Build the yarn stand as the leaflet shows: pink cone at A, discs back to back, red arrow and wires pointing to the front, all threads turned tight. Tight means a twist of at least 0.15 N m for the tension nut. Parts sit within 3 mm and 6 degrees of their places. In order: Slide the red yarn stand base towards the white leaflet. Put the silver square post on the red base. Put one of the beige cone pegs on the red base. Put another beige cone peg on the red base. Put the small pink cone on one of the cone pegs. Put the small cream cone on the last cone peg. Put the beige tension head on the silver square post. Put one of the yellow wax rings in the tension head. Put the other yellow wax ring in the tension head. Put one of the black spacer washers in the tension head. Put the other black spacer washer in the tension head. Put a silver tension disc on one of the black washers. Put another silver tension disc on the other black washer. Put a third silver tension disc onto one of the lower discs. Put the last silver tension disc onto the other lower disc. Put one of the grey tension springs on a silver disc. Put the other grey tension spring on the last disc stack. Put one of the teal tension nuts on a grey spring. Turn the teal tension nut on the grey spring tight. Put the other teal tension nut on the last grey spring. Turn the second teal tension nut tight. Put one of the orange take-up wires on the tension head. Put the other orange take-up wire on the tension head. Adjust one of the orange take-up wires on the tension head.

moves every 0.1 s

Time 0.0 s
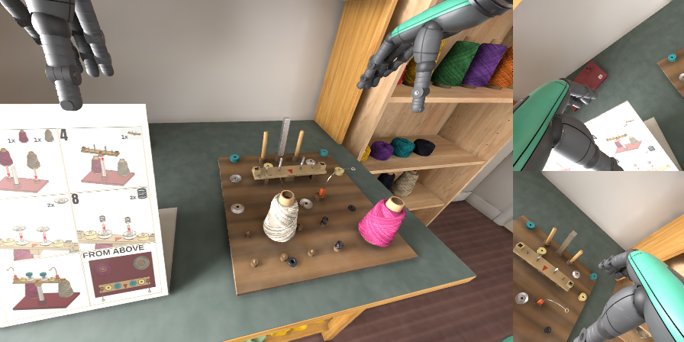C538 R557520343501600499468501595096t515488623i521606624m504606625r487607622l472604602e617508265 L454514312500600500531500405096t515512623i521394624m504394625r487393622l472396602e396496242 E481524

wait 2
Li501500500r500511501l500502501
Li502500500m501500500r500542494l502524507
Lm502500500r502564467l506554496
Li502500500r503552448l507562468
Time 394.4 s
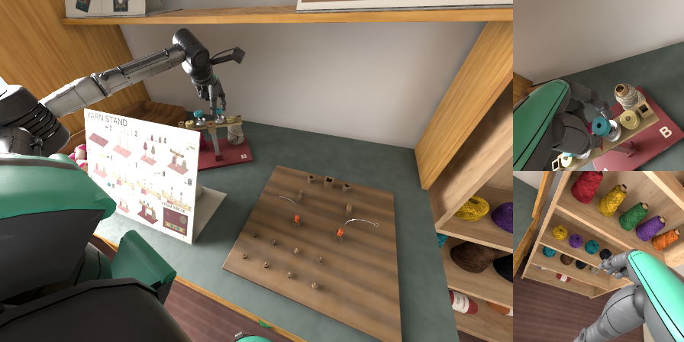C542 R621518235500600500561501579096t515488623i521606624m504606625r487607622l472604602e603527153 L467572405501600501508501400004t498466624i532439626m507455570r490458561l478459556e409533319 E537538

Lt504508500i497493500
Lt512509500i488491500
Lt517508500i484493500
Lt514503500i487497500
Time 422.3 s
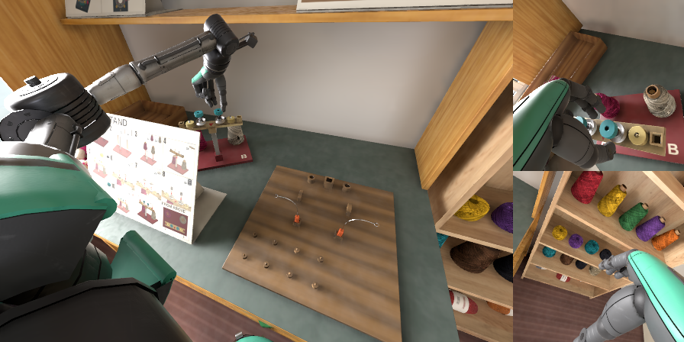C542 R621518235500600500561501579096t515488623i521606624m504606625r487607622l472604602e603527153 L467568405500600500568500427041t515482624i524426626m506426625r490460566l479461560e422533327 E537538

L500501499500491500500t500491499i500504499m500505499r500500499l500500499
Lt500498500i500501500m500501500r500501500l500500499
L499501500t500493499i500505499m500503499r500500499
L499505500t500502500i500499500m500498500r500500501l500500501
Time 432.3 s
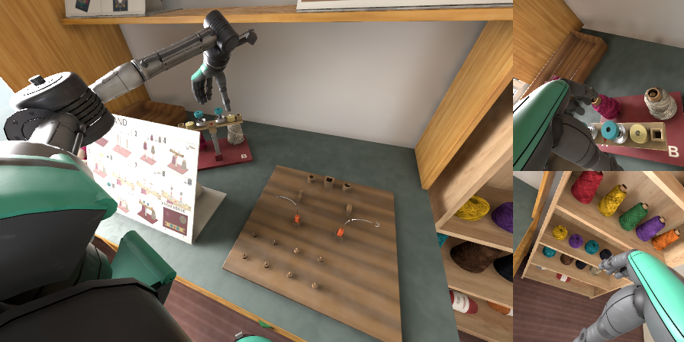C542 R621518235500600500561501579096t515488623i521606624m504606625r487607622l472604602e603526153 L467567407500600500567500426096t515511623i522394624m504395625r487404623l472406607e423533328 E537538

Lr500489498l501491496
L501497498t500491501i499505501m500506500r500503499l501510504
L502494496t500485501i499510501m500512500r500512500l500510504
L507491490t500485501i500512501m500513500l500509504
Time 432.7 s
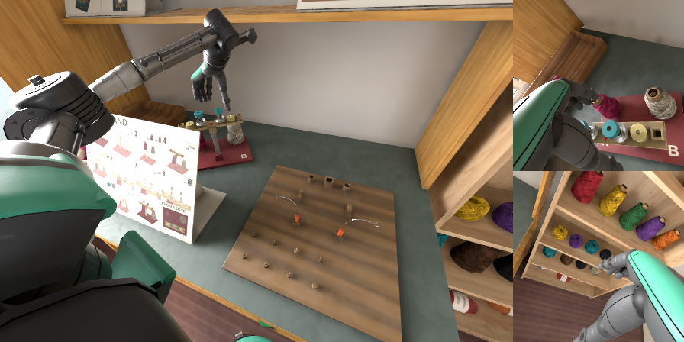C542 R621518235500600500561501579096t515488623i521606624m504606625r487607622l472604602e603526153 L467566406500600500567500426089t515504624i521400625m504400625r488402622l472407608e423532328 E537538

L515491479t500488500i500512500m500512500r500512500l500508501
L524493468500503500500t500488500i500512500m500512500r500512500l500512501e496496498
L530498459500507500500t500487500i500512500m500512500r500512500l500513500
L533502455500510500500t500488500i500512500m500512500r500512500l500511500
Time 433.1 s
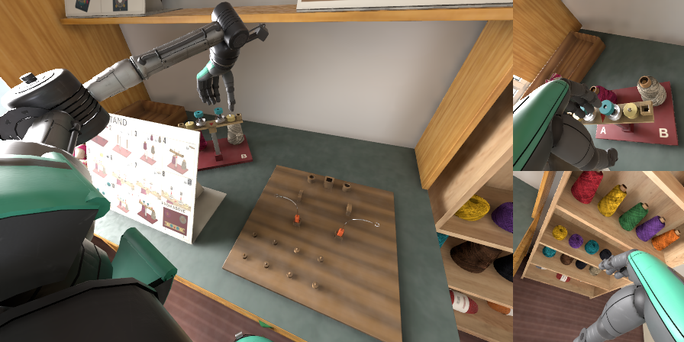C542 R621518235500600499561501579096t515488623i521606624m504606625r487607622l472604602e603526153 L475563395500600501564501423058t515488624i521415625m504416625r488417622l472420609e422531327 E537538

L534506453499513500500t500490500i500512500m500512500r500512500l500510500
L534508453499516500500t500491500i500512500m500512500r500512500l500505500
L534510453499518500500t500501500i500502500m500501500r500504500l501500500
L534512453499519500500t501490498i500506499m500502499r500504500l500501500
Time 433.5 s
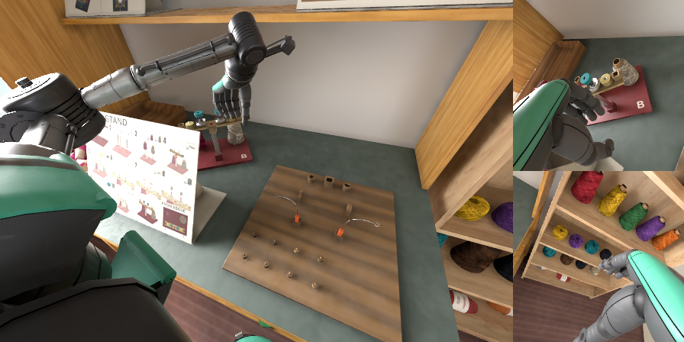C542 R621518235500600499561501579096t515488623i521606624m504606625r487607622l472604602e603526153 L488566376500600501547501412034t515478624i521428626m504428625r488430622l472428609e420533326 E537538

L534515453499520500500t500498500i500504500m500503500l500502500e501500501
L533517454499521500500t500496500m500504500
L532518455499521500500t500500501m500504501
L532521456499521500500t500493499i500504499m500501500
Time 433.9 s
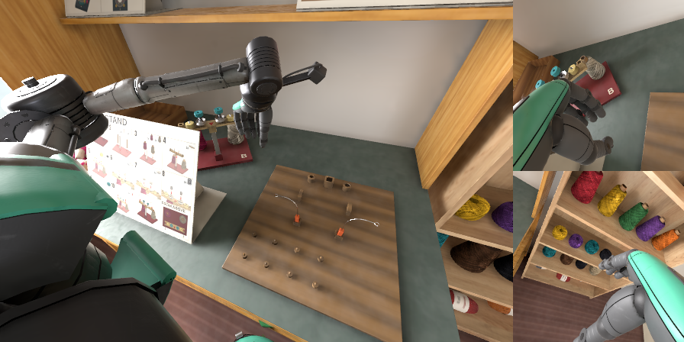C542 R621518234500600499561501579096t515488623i521606624m504606625r487607622l472604602e603526152 L501572358499600501521501402028t515475624i521432626m505431625r488432622l472430609e421533327 E537538

L531525457499521500500t501482495i500510498m500504499
L530529459499520500500t500501500i501500500m499501500
L528533462499518500500t500506501i500497501
L525538465500516499500e516511506
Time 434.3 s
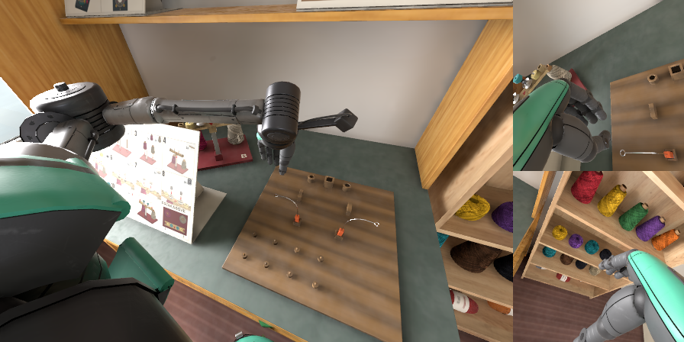C542 R621518234500600499561501579096t515488623i521606624m504606625r487607622l472604602e603526152 L512582343499600500497500400016t515466623i521437625m504433625r488432622l472430609e427537330 E537538

L521544470500513499500e516513505
L516547477500510500500e516516504
L511548484499506500500e513518503
L506541491500503499500
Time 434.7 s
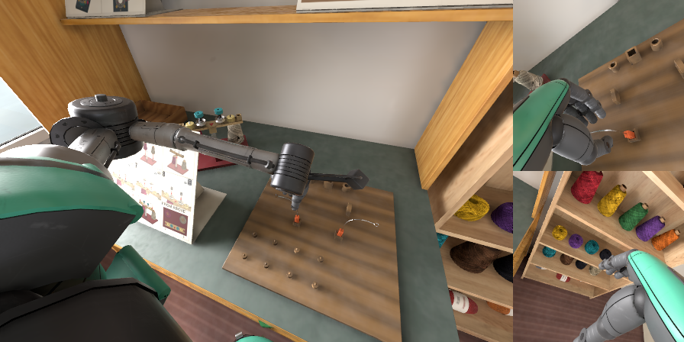C542 R621518235500600500561501579096t515488623i521606624m504606625r487607622l472604602e603527153 L520602331499600500479500402026t515474624i521433626m504433625r488432622l472430609e433543332 E537538

L503529496500501499500
L501516499
L500507499
hold
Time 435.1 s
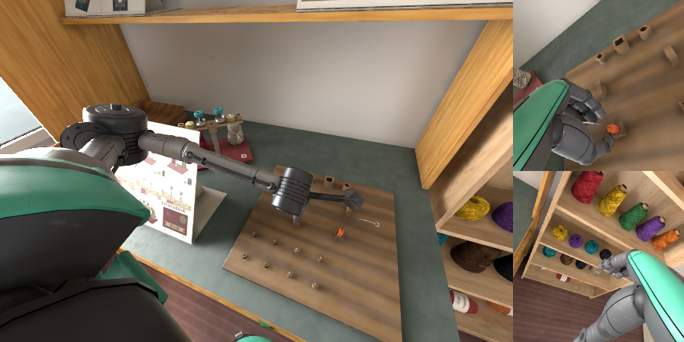C542 R621518235500600500561501579096t515488623i521606624m504606625r487607622l472604602e603526152 L521610330500600500478500402026t515474624i521433626m504433625r488432622l472430609e435547332 E537538

hold
hold
L500504501
L500509501
L500512501
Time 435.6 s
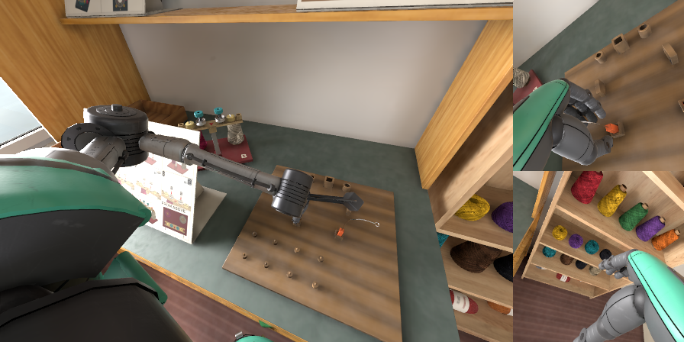C542 R621518235500600500561501579096t515488623i521606624m504606625r487607622l472604602e603526153 L521611330500600500478500402026t515474624i521433626m504433625r488432622l472430609e435547332 E537538

L500512500
hold
L500503500
hold
Lt500496500i500506500m500505500r500505500l500505500
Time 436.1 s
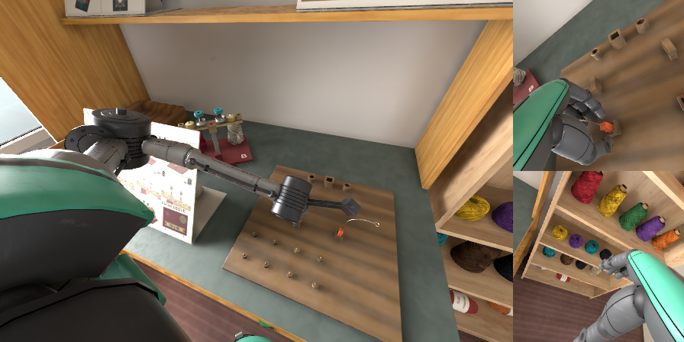C542 R621518235500600500561501579096t515488623i521606624m504606625r487607622l472604602e603526153 L521615330500600500478500402026t515474624i521433626m504433625r488432622l472430609e435549331 E537538

hold
Lt500496500i500506500m500505500r500505500l500505500
Lt500496500i500506500m500505500r500505500l500506500
Li500506500m500505500r500505500l500506500
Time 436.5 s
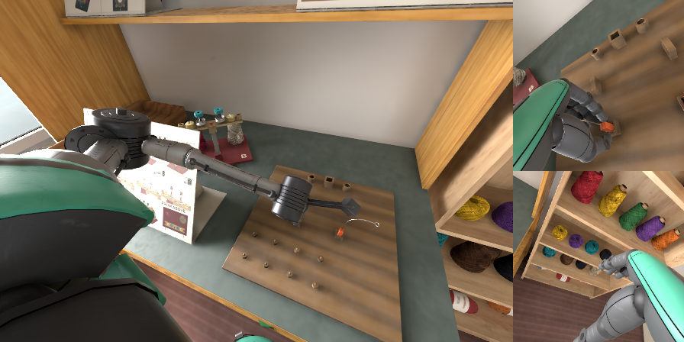C542 R621518235500600500561501579096t515488623i521606624m504606625r487607622l472604602e603526153 L521615330500600500478500402015t515469624i521440626m504438625r488438622l472436609e435549331 E537538

Lt500497501i500506500m500505500r500505500l501506500
Lt500497501i500507500m500505500r500505500l501506500
Lt500496500i500506500m500505500r500505500l500506500
Lt500498500i500502499m500506500r500505500l500505500
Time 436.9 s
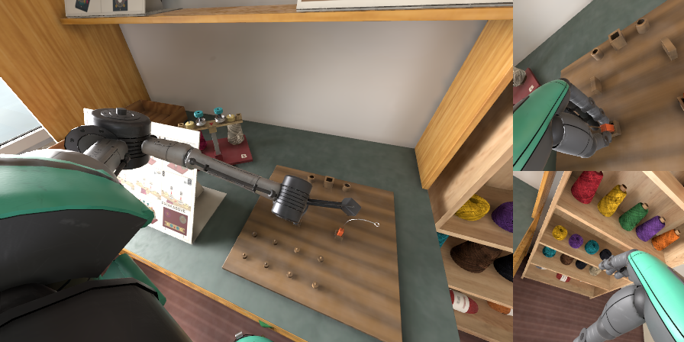C542 R621518235500600500561501579096t515488623i521606624m504606625r487607622l472604602e603526153 L521615330500600500479500402007t515467625i521445627m504445626r488444622l472444609e435549331 E537538

Lt500495499i500506498m500501500r500507500l500505500
Lt500491497i500507497m501500499r500507500l500505500
Lt501489497
Li499506498
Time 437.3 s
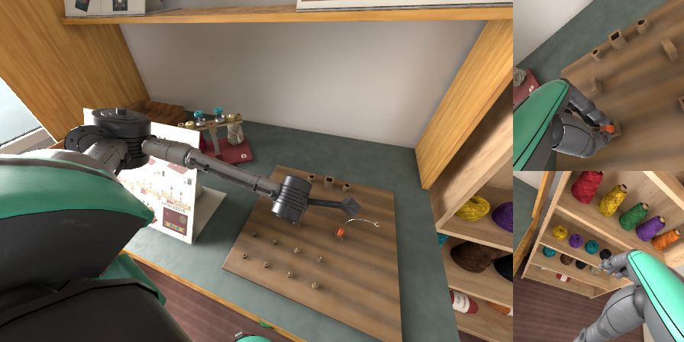C542 R621518235500600499561501579096t515488623i521606624m504606625r487607622l472604602e603526152 L521615330500600500479500402005t515467625i522447626m504447625r487452622l472450610e435549331 E537538

hold
hold
L499494499
L499488500
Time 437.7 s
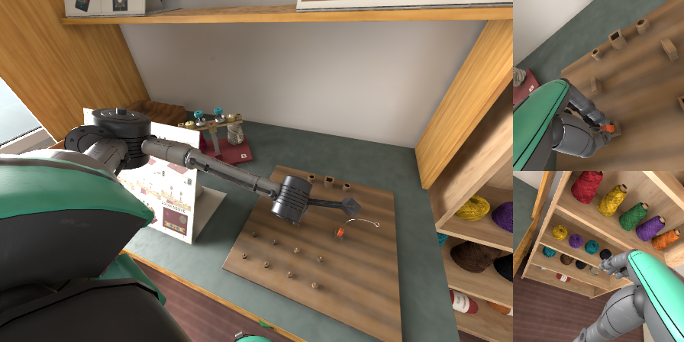C542 R621518235500600499561501579096t515488623i521606624m504606625r487607622l472604602e603526152 L521615330500600500479500402005t515466625i521447626m505446625r488452622l472451609e435548331 E537538

L498479503
L495473507
L488467518500497500500
L481466528499492500500e479480494
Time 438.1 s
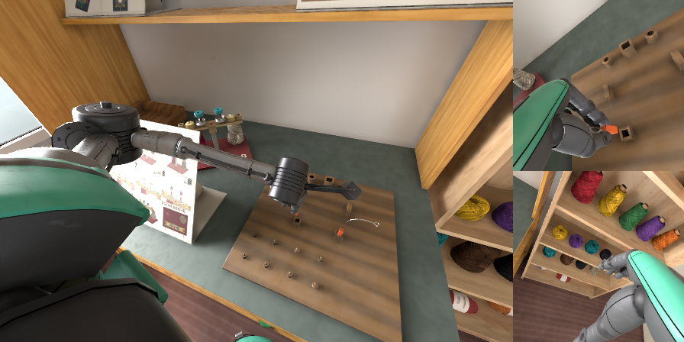C542 R621518234500600500561501579096t515488623i521606624m504606625r487607622l472604602e603526153 L519605333500600500480500402004t514466625i521447626m505446625r488453622l472451609e431545331 E537538

L475467536499485501500
L472469538499479501500
L472474535499475501500
L473477532500473501500
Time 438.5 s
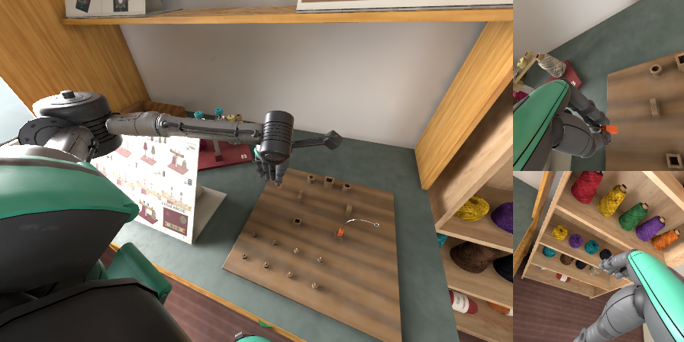C542 R621518235500600500561501579096t515488623i521606624m504606625r487607622l472604602e604527153 L508593348500600499505499400004t514466625i521447626m505446625r488453622l472451609e424539328 E537538

L475481529500473501500
L475483528500473501500
L476484526499473501500
L476485524499473501500
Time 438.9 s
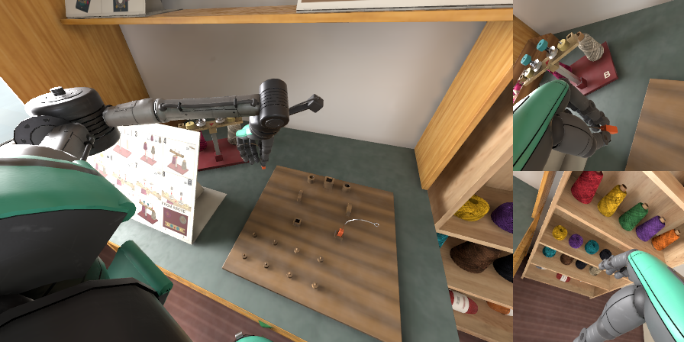C542 R621518235500600500561501579096t515488623i521606624m504606625r487607622l472604602e603527153 L500587358499600498537498407004t514466625i521447626m505446625r488453622l472451609e424537328 E537538

L476486522500474501500
L476487522500474501500t503490497e504494502
L476487521499474501500e506489503
L477487521499473501500e506480503
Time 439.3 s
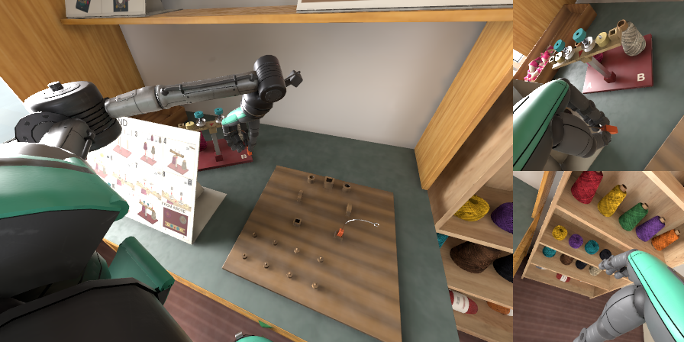C542 R621518235500600500561501579096t515488623i521606624m504606625r487607622l472604602e603527153 L489581368500600496571498430005t515467625i521447626m505446625r488453622l472451609e425535329 E537538

L476488520499473501500e507474503
L474487521500473501500e504471501
L473487520500474501500e505474498
L473487520500474501500e507475498
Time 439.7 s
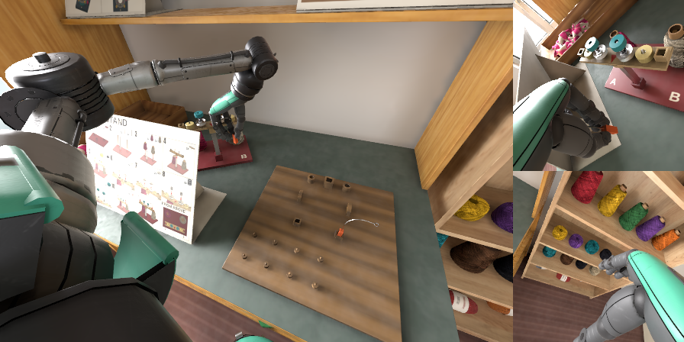C542 R621518235500600499561501579096t515488623i521606624m504606625r487607622l472604602e603527153 L479576376500600495592498461005t515467625i521447626m505446625r488453622l472451609e427525329 E537538

L472488519499474501500e508478499
Re499499499 L470488520499474501500e509480499
L467488520499473501500e509482499
L465487520499473501500e511483500
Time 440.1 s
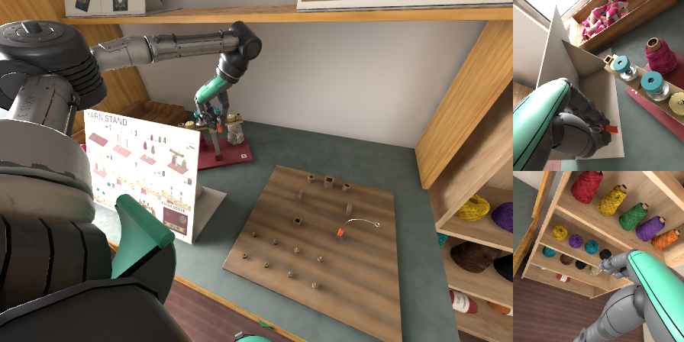C542 R621518235500600500561500579096t515488623i521606624m504606625r487607622l472604602e603526153 L469572383501600494600499492005t515467625i521447626m505446625r488453622l472451609e430516329 E537538

L461488521499474501500e511487500
L457488522500475501500e512489501
L452491521500477501500e510496502
L451493520500481501500e509502504
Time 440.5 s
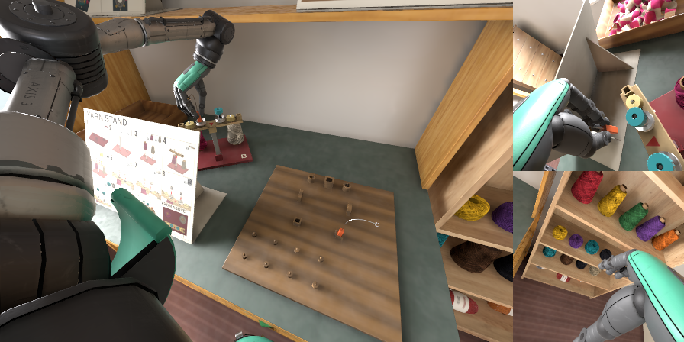C542 R621518235500600500561500579096t515488623i521606624m504606625r487607622l472604602e603526153 L450566393502600494595500531005t515467625i521447626m505446625r488453622l472451609e434512329 E537538

L456501515500488501500e503508504
L466507510e495513503
Re500501500 L479512505e492512502
L489512502e494511502
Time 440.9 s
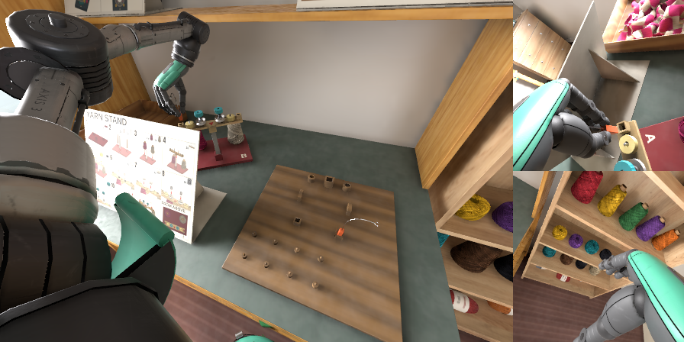C543 R620517233500600499561501579096t515488623i521606624m504606625r487607622l472604602e602525150 L436568396503600493591500541005t515467625i521447626m505446625r488453622l472451609e434515329 E537538

Re502502502 L497507501
hold
Lt504489497
hold
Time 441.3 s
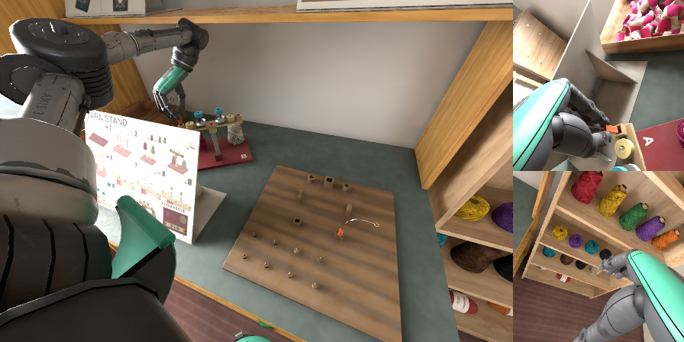C542 R621518235500600500561501579096t515488623i521606624m504606625r487607622l472604602e603527153 L435570398502600494591500541005t515467625i521447626m505446625r488453622l472451609e433517330 E537538

hold
L499500500500499499500
L498500500500497498500
L497500500500495496500
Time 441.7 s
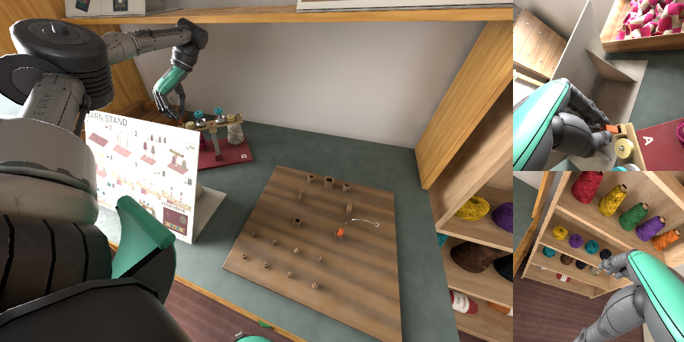C542 R621518235500600500561501579096t515488623i521606624m504606625r487607622l472604602e603527153 L435571398504600494590499543005t516467625i521447626m505446625r488453622l472451609e433518330 E537538

L497499499501494496500
L498501499501496496500
L499503499
L499505500
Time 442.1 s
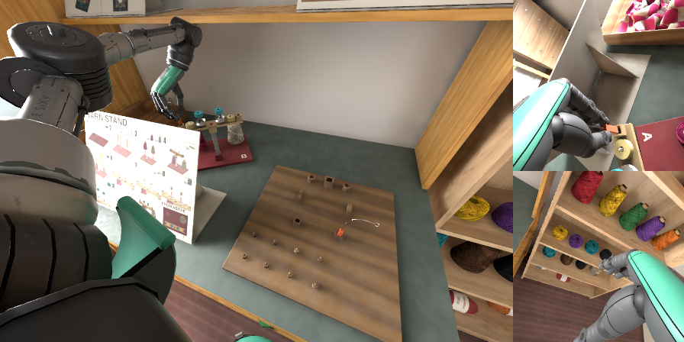C542 R621518235500600500561501579096t515488623i521606624m504606625r487607622l472604602e603527153 L435571398509599495588494548005t516467625i521447626m505446625r488453622l472451609e432518330 E537538

L500505500
L500504500
L500503500
L500503500
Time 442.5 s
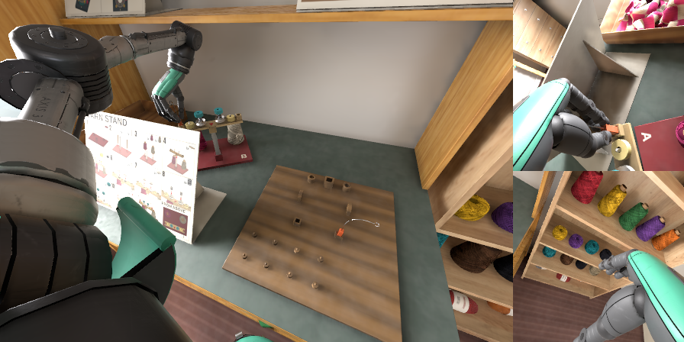C542 R621518235500600500561501579096t515488623i521606624m504606625r487607622l472604602e603526153 L434573398509599495588495547005t516467625i521447626m505446625r488453622l472451609e432519330 E537538

L500504500
L500505500
L500505500
L500506500
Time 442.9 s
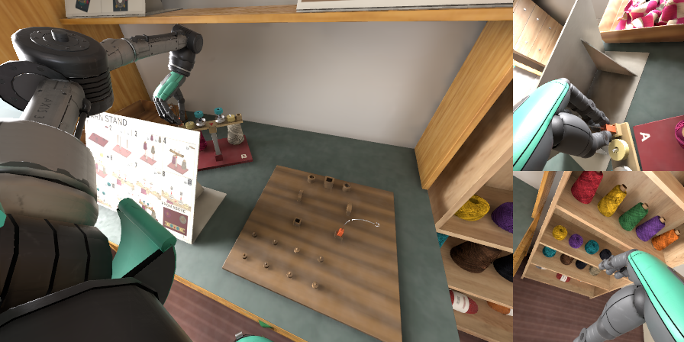C542 R621518235500600500561501579096t515488623i521606624m504606625r487607622l472604602e603527153 L435575398509599495588494547005t516467625i521447626m505446625r488453622l472451609e432520330 E537538

L500505500
hold
L500500500500499500500
hold
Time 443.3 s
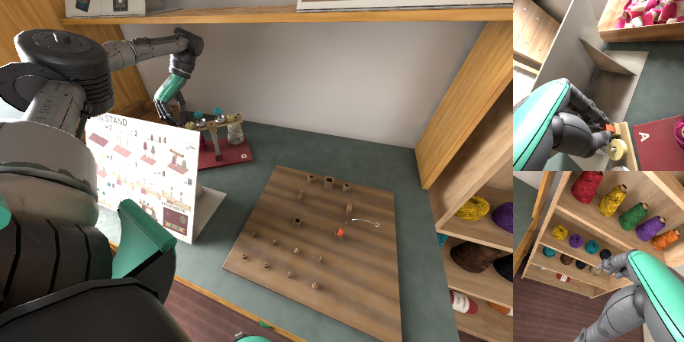C542 R621518235500600500561501579096t515488623i521606624m504606625r487607622l472604602e603527153 L435576398509599495588495547005t516467625i521447626m505446625r488453622l472451609e432520330 E537538

hold
Lt502492498i500504499
Lt501497500i500501500
Lt500501500i500499500r500499500l500499500
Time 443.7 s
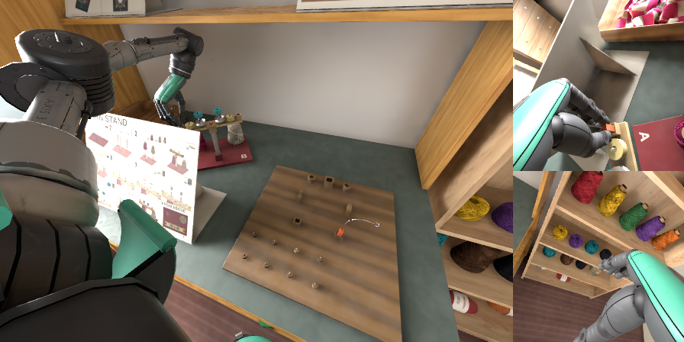C542 R621518235500600500561501579096t515488623i521606624m504606625r487607622l472604602e603527153 L435576398509599495587495548005t516467625i522446627m505446625r488453622l472451609e432520330 E537538

Lt500502500m500498500r500498500l500498500
Lt500502499i499498500m500497500r500497500l500497500
Lt500502499i500496500m500496500r500497500l500497500
Lt501504499i500489501m500494500r500493500l500493500
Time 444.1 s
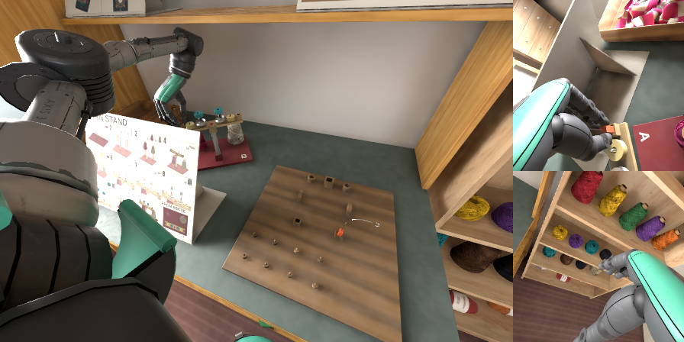C542 R621518235500600500561501579096t515488623i521606624m504606625r487607622l472604602e603527153 L435576398509599495587495548010t515470625i521447626m504443625r488449622l472448609e432520331 E537538

Lt500506500i500483499m500492501r500487500l500485500
Lt500504500i500488497r500489500l500487500
Lt499500500i500493497r500491500
Lt500497500i500499499
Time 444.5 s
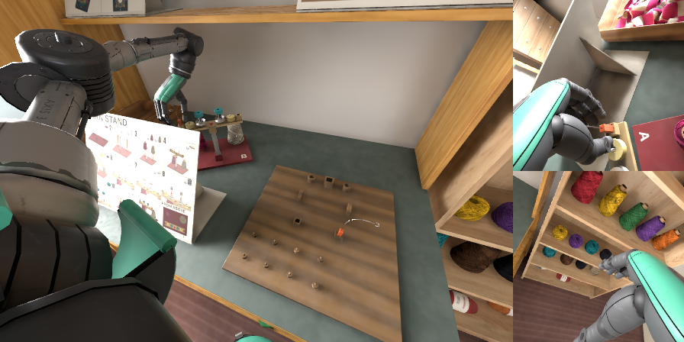C542 R621518235500600500561501579096t515488623i521606624m504606625r487607622l472604602e603527153 L435576398509599495587495548024t515474624i521434625m504436625r488437622l472434609e432520330 E537538

Li500501501
L500499500t500501500i500498501m500496500r500495500l500496500
L500493500501501500500t500506500i500494500m500493500r500492500l500492500
L500486499502502499500
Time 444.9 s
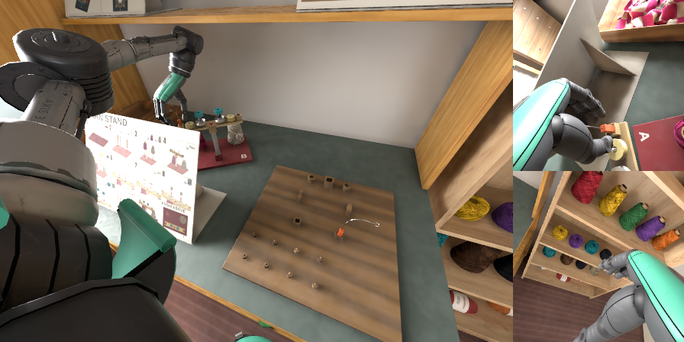C542 R621518235500600499561501579096t515488623i521606624m504606625r487607622l472604602e603526153 L435575398509600496588494547029t515475624i521431625m504431625r488430622l472428609e432520330 E537538

L499479498506506498500t500504500r500496500
L499476498511510497500r500499500
L499475498515513495500
L499475497516514495500
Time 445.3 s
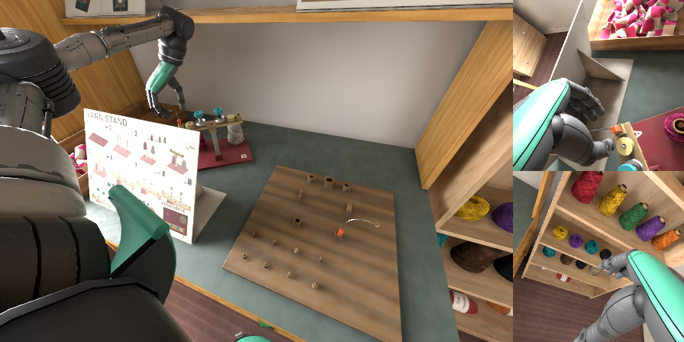C542 R621518235500600500561501579096t515488623i521606624m504606625r487607622l472604602e603526153 L434565398514598510593483533034t515478624i521429625m504429626r487428622l472426609e420518325 E537538

L499475497515513495500
L500474498513512496500t500497500i500502500m500503500r500503500l500503500
L502469498509508497500i500501500m500501500r500504500l500504500
L505464496t500493499i500503500m500502500
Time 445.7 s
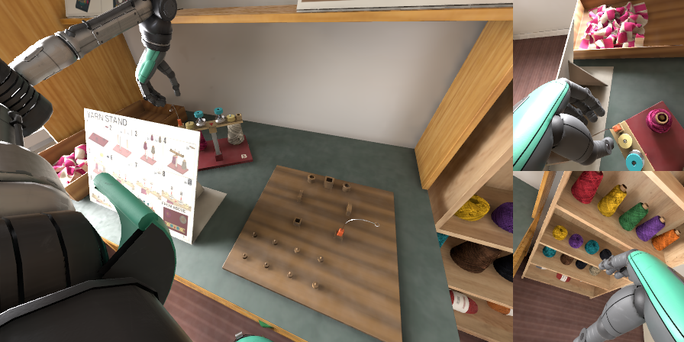C542 R621518235500600500561501579096t515488623i521606624m504606625r487607622l472604602e603527153 L435555397521595522595475517031t515476624i521430625m504431626r488430622l472428609e410522318 E537538

L512465492501501499500t500498500i500503500m500502500e504487500
L521471486500502500500t500497499i500501500e504481498
L530481479500506501500t500501500i500501500e501479494
Re500500500 L538490473500510502500e500482494
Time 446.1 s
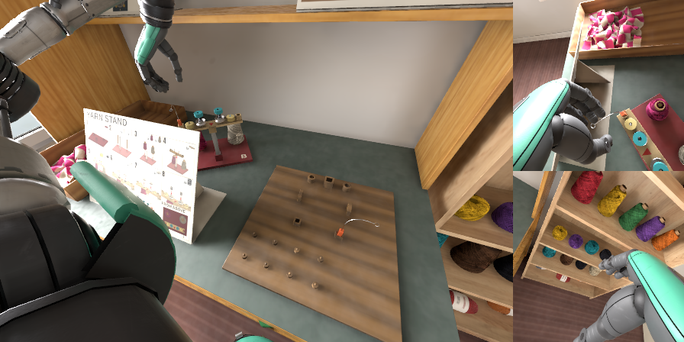C542 R621518235500600499561501579096t515488623i521606624m504606625r487607622l472604602e603526153 L444543391522595523596475511025t515473624i521432625m504433625r488432622l472430609e411516317 E537538

L544500469500514503500e499491496
L548507468500517504500
L549514468500520504500
L548518468500523504500e503509506
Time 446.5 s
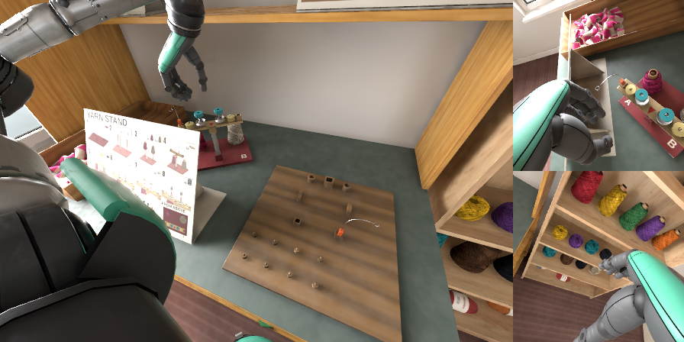C542 R621518235500600499561501579096t515488623i521606624m504606625r487607622l472604602e603527153 L463546378522596518597481487026t515473624i521432625m504433625r488432622l472430609e411513316 E537538

L546520468500525504500e505512508
L545522469500526505500e507510509
L544523470500527505500e510502508
L543523471500527505500e511495507
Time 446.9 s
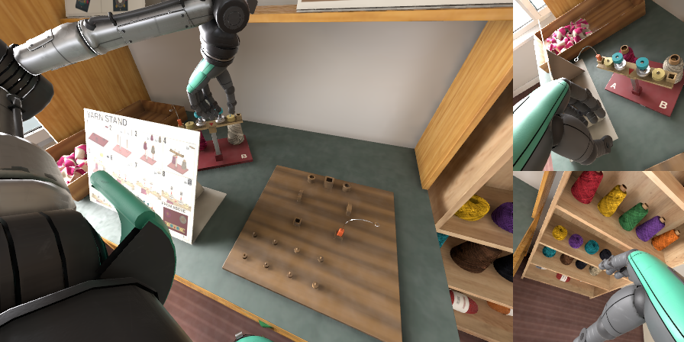C542 R621518235500600499561501579096t515488623i521606624m504606625r487607622l472604602e603526153 L480555365519597512588488454026t515473624i521432625m504433625r488432622l472430609e413516320 E537538

L542523472500528505500e512491506
L541524473500528505500
L541525473500527505500
L541525473500527505500
